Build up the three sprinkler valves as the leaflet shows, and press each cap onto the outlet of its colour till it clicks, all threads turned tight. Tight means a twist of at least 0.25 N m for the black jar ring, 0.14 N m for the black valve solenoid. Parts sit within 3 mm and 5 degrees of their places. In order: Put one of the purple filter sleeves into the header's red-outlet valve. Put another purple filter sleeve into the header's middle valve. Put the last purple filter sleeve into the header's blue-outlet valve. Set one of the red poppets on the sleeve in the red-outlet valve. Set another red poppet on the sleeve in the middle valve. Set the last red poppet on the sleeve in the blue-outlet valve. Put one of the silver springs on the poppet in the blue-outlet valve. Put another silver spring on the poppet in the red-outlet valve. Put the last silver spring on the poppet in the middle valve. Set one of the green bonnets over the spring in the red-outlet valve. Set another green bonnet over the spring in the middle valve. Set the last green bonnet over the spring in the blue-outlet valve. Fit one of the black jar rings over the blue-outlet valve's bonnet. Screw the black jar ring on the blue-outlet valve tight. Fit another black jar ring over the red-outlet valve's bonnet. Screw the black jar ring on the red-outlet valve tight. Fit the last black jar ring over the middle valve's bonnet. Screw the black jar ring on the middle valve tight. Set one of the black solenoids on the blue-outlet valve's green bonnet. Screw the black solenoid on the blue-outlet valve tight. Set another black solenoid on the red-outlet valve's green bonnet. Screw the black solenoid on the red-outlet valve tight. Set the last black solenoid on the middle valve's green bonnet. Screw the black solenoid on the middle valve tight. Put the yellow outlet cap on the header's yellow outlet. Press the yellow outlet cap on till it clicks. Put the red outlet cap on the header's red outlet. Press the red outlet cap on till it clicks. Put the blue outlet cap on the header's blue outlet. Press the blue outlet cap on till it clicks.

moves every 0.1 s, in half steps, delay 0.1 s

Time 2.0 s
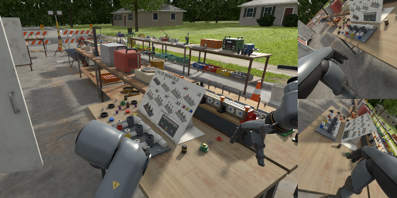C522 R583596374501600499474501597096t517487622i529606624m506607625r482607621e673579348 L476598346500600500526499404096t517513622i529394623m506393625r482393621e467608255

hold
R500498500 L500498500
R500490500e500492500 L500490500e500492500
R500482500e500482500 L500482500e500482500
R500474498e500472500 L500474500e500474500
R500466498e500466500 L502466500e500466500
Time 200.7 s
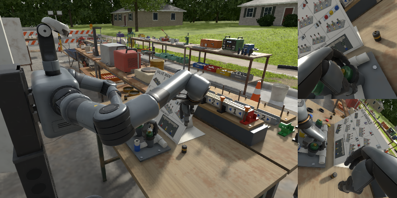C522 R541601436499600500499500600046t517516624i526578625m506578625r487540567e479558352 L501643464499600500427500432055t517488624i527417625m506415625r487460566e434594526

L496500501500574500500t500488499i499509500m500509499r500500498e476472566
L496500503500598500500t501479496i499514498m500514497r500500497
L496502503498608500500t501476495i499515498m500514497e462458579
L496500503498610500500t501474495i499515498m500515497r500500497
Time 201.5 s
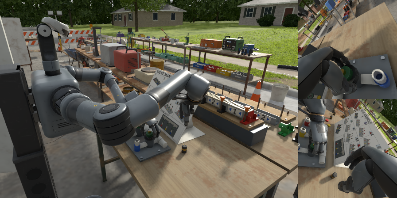C522 R541601436499600500499500600046t517516624i526578625m506578625r487540567e479558352 L500644465500600501421499561051t516485624i527419624m506417624r487460561e425575548

L501502504498572502500
L500502502500570500500t504474494r500499498
L500500502500574500500e519544472
L502500502500576502500
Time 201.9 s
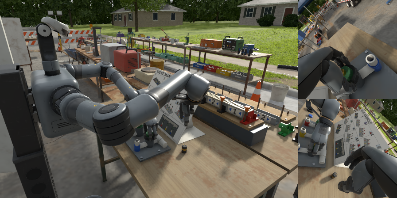C522 R541601436499600500499500600046t517516624i526578625m506578625r487540567e479558352 L500644466500600501464499593051t517486624i527419624m506417624r487459559e429574544

L502500502500588502500r500499498
L502500502500600500500
L502500500500590500500
L500500500500568502500
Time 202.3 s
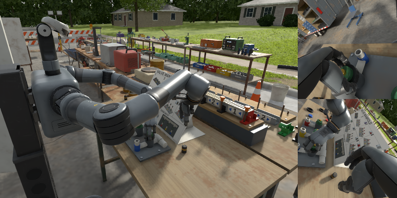C522 R541601436499600500499500600046t517516624i526578625m506578625r487540567e479558352 L500644466500600500531500595051t518486623i527419624m506418624r487458556e437581530

L500500498500540502500
L500500498
Lt500473495m500512497r500499500
hold
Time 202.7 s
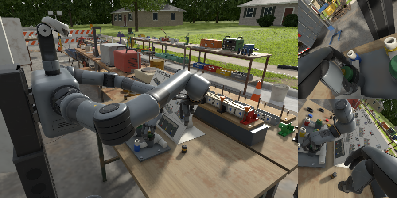C522 R541601436499600500499500600046t517516624i526578625m506578625r487540567e479558352 L500644466500600500553500585051t518486623i527420624m506419624r487458556e440581523

Lt500477496i499511499m500511498
Lt501490499i500505500m500505499
Lt501500500i500499500m500499500r500501500
Lt501501500i500499500
L500500500502498500500t500501500i500498500m500498500
Lt500501500i500498500m500498500
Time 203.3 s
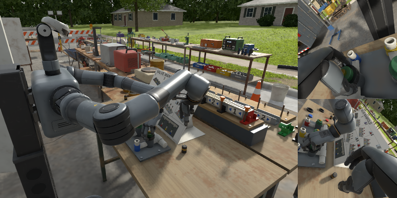C522 R541601436499600500499500600046t517516624i526578625m506578625r487540567e479558352 L500644466500600500553500585055t518489623i527419625m506417624r487458556e440581524

L500500500500496500500t500504500i500495500m500495500
L500500500500482498500t499509500i501492500m500493500r500501505
L498500502500462498500t499508500i501494500m500495500r500500506e480500547
L496500503500432500500t499504500m500498500r500500507
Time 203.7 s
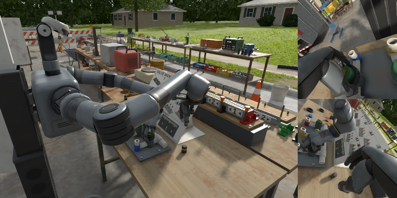C522 R541601435499600500499500600046t517516624i526578625m506578625r487540567e479558352 L501644466500600501544499590067t518495624i527412625m506411624r487459559e438581529

L496500501500406500500t499500500r500501505e453486586
L496500501498404498500t500498500r500501504
L496500499498414498500r500501503
L497500496500422498500t500499500
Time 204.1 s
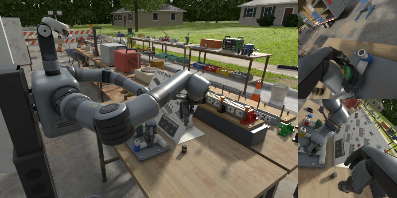C522 R541601436499600500499500600046t517516624i526578625m506578625r487540567e479558352 L500644466500600501487499599070t517497624i527411625m506411624r487459565e430578542

L499500496500426498500e473504530
L499500496498426498500e472542522
L500500498498422500500
L500500498500410500500
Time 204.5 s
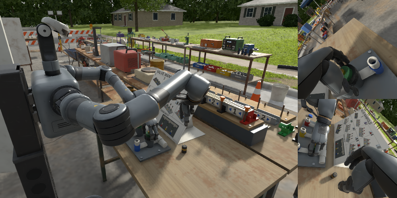C522 R541601436499600500499500600046t517516624i526578625m506578625r487540567e479558352 L500644465500600501430499571069t517496623i527411625m506411624r487460567e424581549

L501500496500400498500
L504498497500394498500
L506500497500392500500
L506500497500390500500
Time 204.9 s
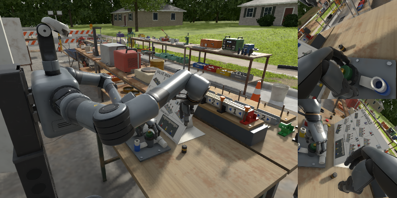C522 R541601436499600500499500600046t517516624i526578625m506578625r487540567e479558352 L500644465499600500401499513069t517496623i527411625m506411624r487460567e424591544

L504500499502394500500e538534413
L500500500502414502500e535514426
L500500500502440502500e531492447
L500500500502468502500
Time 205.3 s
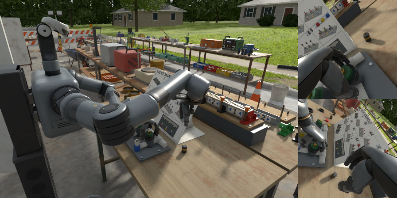C522 R541601435499600500499500600046t517516624i526578625m506578625r487540567e479558352 L501644464500600499422499438069t517496623i527411625m506411624r487460567e433598526

hold
hold
hold
L500500500500498500500t500497500i500503500m500503500e504488501
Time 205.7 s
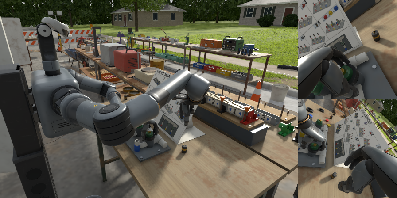C522 R541601436499600500499500600046t517516624i526578625m506578625r487540567e479558352 L501644464499600500428500431069t517496623i527411625m506411624r487460567e434597524

Lt500495500i500505500m500505500e508482500
L500500502t500495500m500505500
L500500502t500495500i500505500m500505500
Lt500495500i500505500m500505500
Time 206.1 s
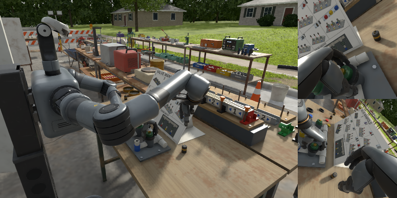C522 R541601436499600500499500600046t517516624i526578625m506578625r487540567e479558352 L501644465500600500429500430060t517492624i527415625m506415625r487460567e435595525

Li500505500m500501500
L500500500500502500500t500496500i500501500m500499500
L500500498500506500500i500502500m500502500
L498500498500524500500t501486499i500507500m500508499r500500498
